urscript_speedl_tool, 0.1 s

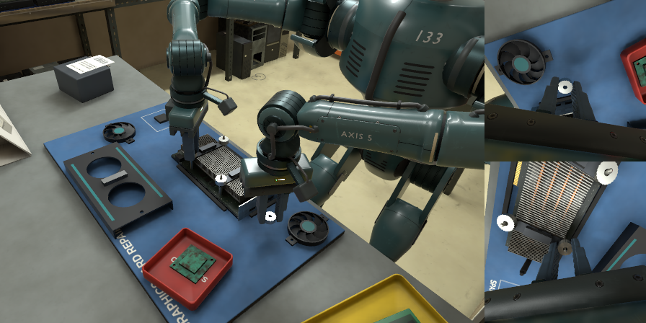R -85 475 620, 0 100 0, -19 0 -98, 21. L 75 484 451, 1 100 0, -98 1 -19, 21. Base. Camera 544, 3 63 78, 100 -5 0

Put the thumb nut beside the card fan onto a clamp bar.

speedl(in_tool([0.000, -0.001, 0.000, -0.06, 0.03, 2.29]), a=5) # right
rq_move(255) # right
speedl(in_tool([0.005, -0.040, -0.028, -0.01, -0.02, -2.23]), a=5) # left
rq_move(255) # left
set_base([0.000, 0.000, 0.00])
